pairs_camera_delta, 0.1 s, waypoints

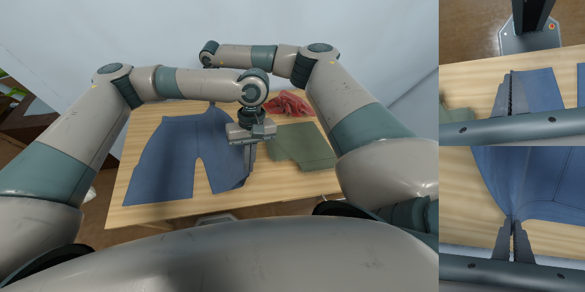R -37 -233 775, -2 40 92, -99 13 -8, 7. L 96 72 487, 8 79 61, -99 15 -6, 2. Base. Head -9 57. Camera 1434, 0 -54 -84

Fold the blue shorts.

R: position x=-33 y=-6 z=-25 rotation rx=+0.2 ry=-0.1 rz=+0.0 grip=+1 | L: position x=-66 y=-13 z=-37 rotation rx=-3.7 ry=+0.8 rz=-0.4 grip=-2 | base forward=+1 left=+1 turn_left=+0.0 | head pan=+0.3 tilt=-0.2
